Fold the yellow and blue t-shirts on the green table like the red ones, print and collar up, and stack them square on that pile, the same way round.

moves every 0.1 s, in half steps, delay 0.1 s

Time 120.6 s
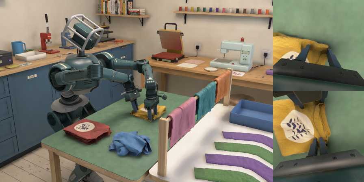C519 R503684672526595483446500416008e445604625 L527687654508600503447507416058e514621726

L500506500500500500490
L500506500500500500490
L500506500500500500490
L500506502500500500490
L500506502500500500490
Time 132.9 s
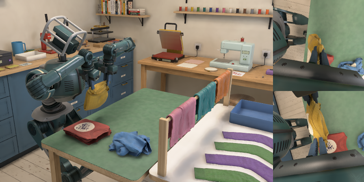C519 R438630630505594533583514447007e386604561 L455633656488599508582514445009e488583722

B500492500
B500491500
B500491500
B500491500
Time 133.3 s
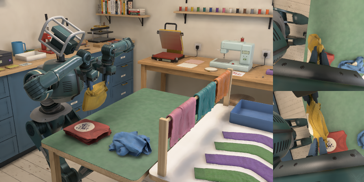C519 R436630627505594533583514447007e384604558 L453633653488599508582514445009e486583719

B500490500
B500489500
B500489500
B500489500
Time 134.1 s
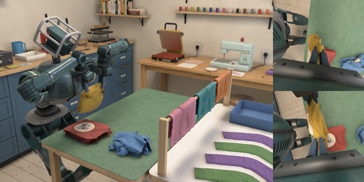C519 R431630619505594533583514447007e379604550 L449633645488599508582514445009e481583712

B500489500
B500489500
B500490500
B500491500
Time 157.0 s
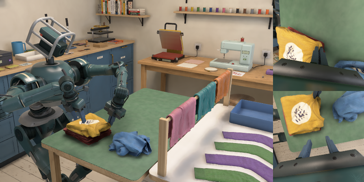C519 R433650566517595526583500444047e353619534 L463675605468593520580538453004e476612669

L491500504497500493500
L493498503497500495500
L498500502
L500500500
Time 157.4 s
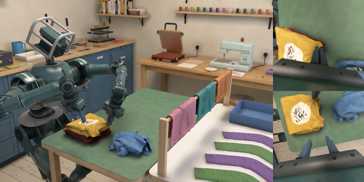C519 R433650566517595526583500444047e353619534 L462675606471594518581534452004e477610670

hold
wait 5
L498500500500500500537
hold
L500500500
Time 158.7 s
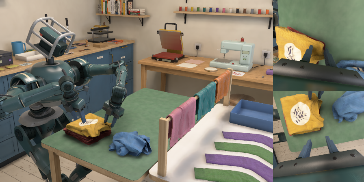C519 R433650566517595526583500444047e353619534 L462675606471594518581534452041e477610670

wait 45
L505494497498500498500
L512482491497500495500e493482496
L521468488495500493500
L527460490492500488500
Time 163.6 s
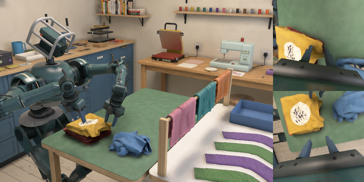C519 R432650566517595526583500444047e353619534 L465671604474595516582531451041e475607670

L532454495489500483500
L534450502488500481500
L538450505487498483500
L544454504486496482500
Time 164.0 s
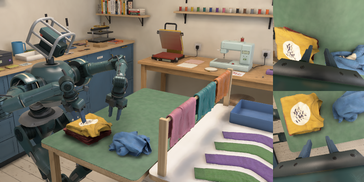C519 R433650566517595526583500444047e353619534 L473660604488599507585514450041e476601674

L551462503483494484500e504470536
L553468502483492486500
L557472501480490487500
L560476499480490489500
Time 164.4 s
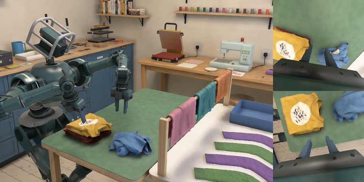C519 R432650566517595526583500444047e353619534 L483654604497600495589501454041e477596682

L558482499482490490500
L554486498484490490500
L549490499486492491500
L545494500487494493500e506498520
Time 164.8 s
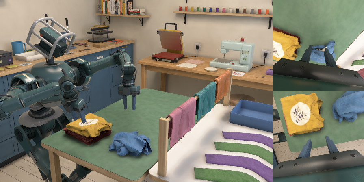C519 R433650566517595526583500444047e353619534 L494651604505598483591489461041e479596688

L531498499491496496500
L515500499
hold
L500500500
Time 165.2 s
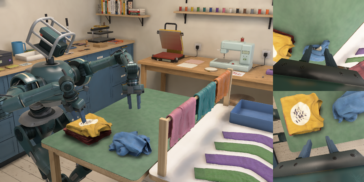C519 R433650566517595526583500444047e353619534 L498651604507598479592486463041e480596689

hold
L505504495500500498530
L511512486501504496500
L520520476501506494500
L527526469500508490500
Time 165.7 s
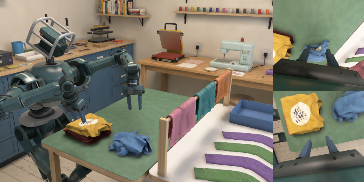C519 R432650566517595526583500444047e353619534 L500652602508597479591484461059e479598686

L531530464501510488500
L533532462503510488500
L534532460502510490500
L533530462500510490500
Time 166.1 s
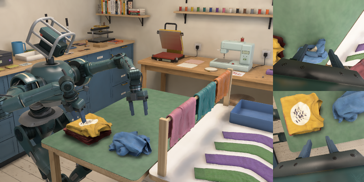C519 R433650566517595526583500444047e353619534 L508659593515597480586478454071e478603677

L528526467500508490500
L525522473500506490500
L517516479501506494500
hold
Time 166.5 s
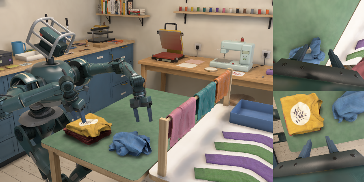C519 R433650566517595526583500444047e353619534 L513664588519596479582473449071e476608669

hold
hold
L502500500
hold
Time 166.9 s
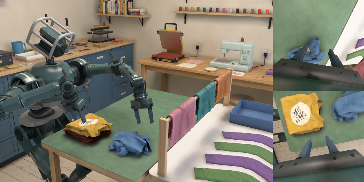C519 R433650566517595526583500444047e353619534 L513664587519596479582473449071e476609669

hold
B500501500
B501505500
B502510500
B503516500
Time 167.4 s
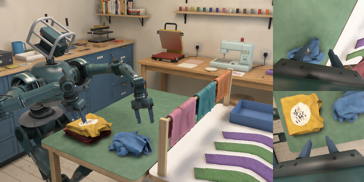C519 R434650567517595526583500444047e354619535 L514664589519596479581473449071e477609670

B504521500
B505526499
B506530499
B506533500
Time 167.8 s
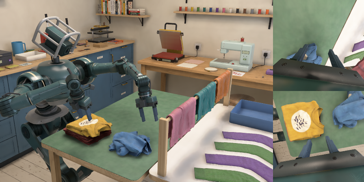C519 R441650575517595526583500444047e361619543 L522664596519596479581473449071e484609678

B507535500
B507537500
B507537499
B507538499
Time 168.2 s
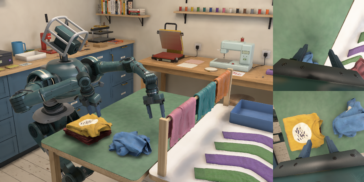C519 R452650586517595526583500444047e372619554 L532664607519596479581473449071e495609689

B507537499
B507535500
B507532500
B506529500
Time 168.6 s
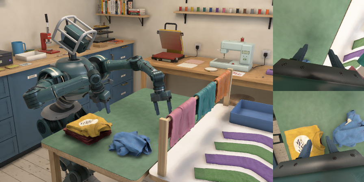C519 R462650597517595526583500444047e383619565 L543664618519596479581473449071e506609700

B505526500
B504521500
B503516500
B502511499
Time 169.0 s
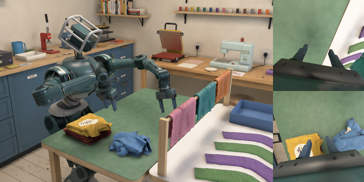C519 R469650604517595526583500444047e389619571 L550664625519596479581473449071e512609706

hold
hold
hold
hold
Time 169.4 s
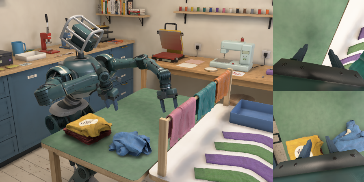C519 R469650604517595526583500444047e390619572 L550664625519596479581473448071e513609707

hold
R519500490496500499500 L494486517500496502500
R540502478492498500500 L488472534497490503500
R556502470486496499500 L487458550497486505500
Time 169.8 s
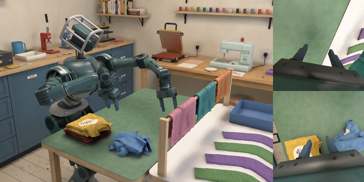C519 R473651602517596524583499444047e393619573 L549661629519596479583473451071e515606712

R564504463484496498500 L483454558496482507500
R569508456482496498500 L481448565496480509500
R573512451482496498500 L480446571496480509500e510460580
R575514449480496498500 L479446575494478509500e506462581
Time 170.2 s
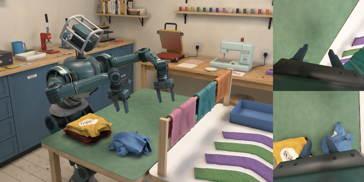C519 R488652594517598513585492448047e406617575 L545651642517596478590476464071e518598727

R574518447480496498500 L478448577493476511500e502468582
R574524447482496500500 L480450578493476513500
R567532448485496505500 L483452576493476513500
R561540448486496507500 L484458570491478510500
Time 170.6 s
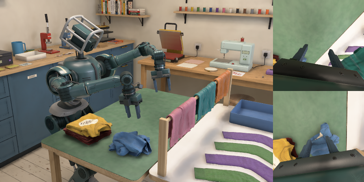C519 R503657583516599501587486452047e420617581 L541640658514596476597482482071e518593745

R552544452486496507500 L488462563491480510500
R542542458488496506500 L490470553494482509500
R532536466491498504500 L492478543496486507500
R519522480 L495486523497492503500
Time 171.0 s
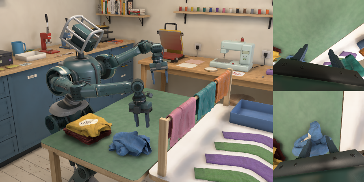C519 R512666574511599493589487455047e431619588 L539633670511595472599487497071e517593758

L498494508
R500502498
hold
hold
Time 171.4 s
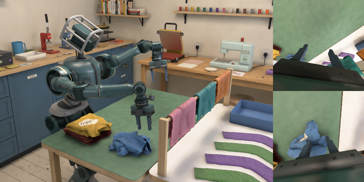C519 R513667573511599493589486456047e432620589 L538633671511595472599487497071e516593759

hold
R500506500500500500493
R502514500502502500500
R502522500502504502500
R502526500503506503500
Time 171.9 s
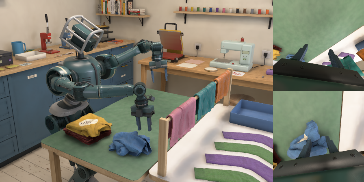C519 R513669573511599493588487454047e433621589 L538633671511595472599487497071e516593759

R502532500503506503500
R502536500503506503500
R500538498501506504500
R500538500502504502500
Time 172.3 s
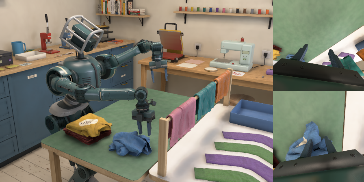C519 R513676573508600495586490451040e435624590 L538633671511595472599487497071e516593759

R500538500
R500536500
R500534498
R500526498
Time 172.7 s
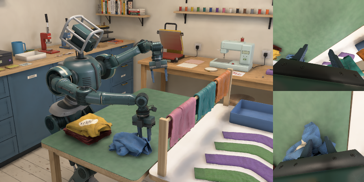C519 R513684573508600495586491449040e435628591 L538633671511595472599487497071e516593759

R500516500
hold
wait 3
R500504500500500500460
hold
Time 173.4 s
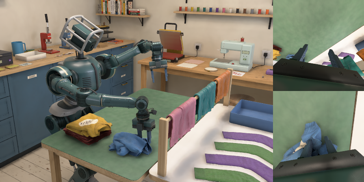C519 R513686573508600495586491449040e435629591 L538633671511595472599487497071e516593759

hold
hold
hold
hold
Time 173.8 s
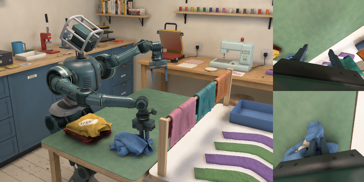C519 R513686573508600495586491449008e435629591 L538633671511595472599487497071e516593759

hold
hold
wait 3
R500480502
R501458504498500498500
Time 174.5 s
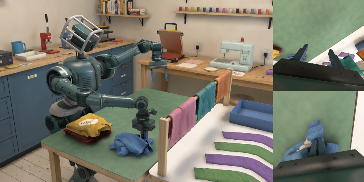C519 R513686573508600495586491449004e435628591 L538633671511595472599487497071e516593759

R502438509497500495500
R503432513497500495500
R502424517497500495500
R505418522499500494500
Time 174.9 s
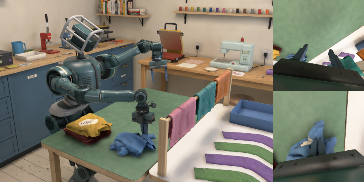C519 R514673575511599493585487450004e433622589 L538633671511595472599487497071e516593759

R508412528500500492500
R510412535502500490500
R513410542502500490500
R514408546502500490500
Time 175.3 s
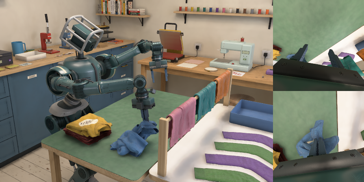C519 R515655582517598494584482449004e432613590 L538633671511595472599487497071e516593759

R515410551503498488500
R517408553503498488500
R514412555501500488500
R512414554499502487500
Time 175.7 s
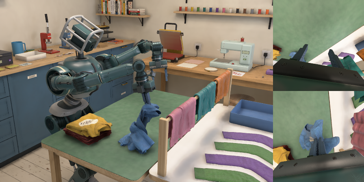C519 R519636592525597496583477450004e434605593 L538633671511595472599487497071e516593759

R508420553499502487500
R509424551499502485500
R507428551499502485500
R505432550499502487500
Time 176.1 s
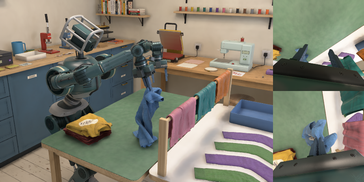C519 R521619603534594494580468449004e434597597 L539633671511595472599487497071e516593759

R503440548498502489500
R504448544498502489500
R504456538498502491500
R501464531499500494500
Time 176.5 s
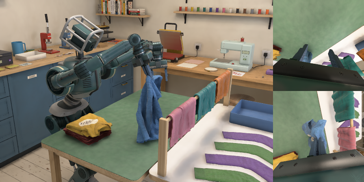C519 R521607613541591493576462448004e435592601 L538633671511595472599487497071e516593759

R500480516499500496500
hold
hold
hold
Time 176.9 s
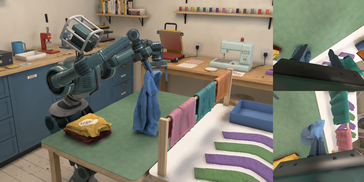C519 R521603616543590492575459448004e435590602 L538633671511595472599487497071e516593759

R500500500
hold
R500494500e496488499 L500496500e498488500
R500482500e496476499 L500484500e498478500
